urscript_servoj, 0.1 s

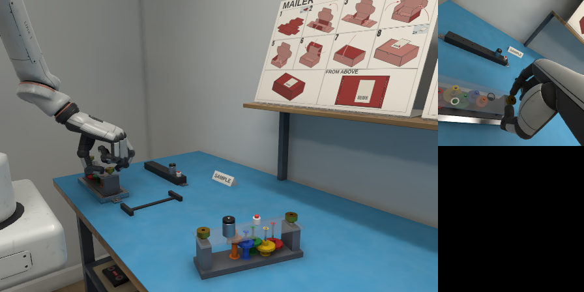R joints -59 11 137 -79 52 120, 393 276 77, 6 -2 -100, 94 -35 7, 14, tips 24 41 154, 26 90 157, 9 62 99, -14 58 89, -31 58 80. Torso joints 528. Base. Camera 93 -605 361, 61 76 -23, 78 -62 -1
servoj([-1.0283, 0.1984, 2.3915, -1.3871, 0.9086, 2.0921])
rq_move(229)
set_thumb([0.024, 0.041, 0.154])
set_index([0.026, 0.090, 0.157])
set_middle([0.009, 0.062, 0.099])
set_ring([-0.014, 0.058, 0.089])
set_little([-0.031, 0.058, 0.080])
set_torso([0.528])
set_base([0.000, 0.000, 0.0000])

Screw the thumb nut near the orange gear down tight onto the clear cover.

rq_move(238)
set_thumb([0.010, 0.045, 0.154])
set_index([0.039, 0.086, 0.157])
set_ring([-0.014, 0.058, 0.088])
set_little([-0.030, 0.058, 0.080])
